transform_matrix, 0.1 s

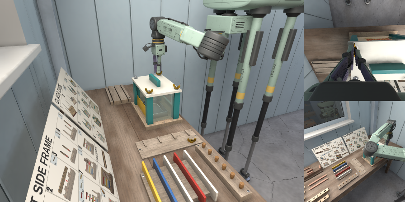R 536 -75 936, 0 0 -100, 4 100 0, 3. Base. Camera 921 868 1252, -31 -84 -45, -94 35 -1
matrix: -0.999 0.044 -0.005 0.536 0.044 0.999 0.001 -0.075 0.005 0.001 -1.000 0.936; gripper: 0.003
base: 0.000 0.000 0.000

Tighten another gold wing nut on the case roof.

matrix: -0.997 0.084 0.002 0.537 0.084 0.996 0.008 -0.074 -0.002 0.008 -1.000 0.938; gripper: 0.000
